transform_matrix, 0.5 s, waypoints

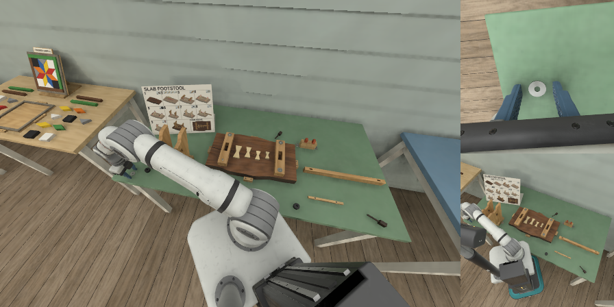R 615 417 12, 1 0 -100, 78 -63 0, 45. Base. Camera -12 116 777, 52 -27 -81, -46 -89 0
matrix: 0.629 0.777 0.009 0.615 0.777 -0.630 0.003 0.417 0.008 0.005 -1.000 0.012; gripper: 0.045
base: 0.000 0.000 0.000

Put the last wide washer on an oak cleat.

matrix: 0.633 0.774 0.009 0.614 0.774 -0.633 0.002 0.417 0.007 0.005 -1.000 0.011; gripper: 0.000
base: 0.000 0.000 0.001
